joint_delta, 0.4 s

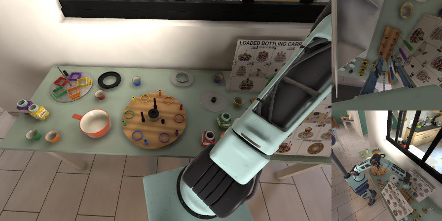R joints 59 43 -2 77 0 47 6, 349 -575 227, 10 -22 -97, 91 40 0, 28. Torso joints 406. Base. Camera -11 119 751, 55 -13 -83, -23 -97 0

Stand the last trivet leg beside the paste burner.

R542660495267513569480500
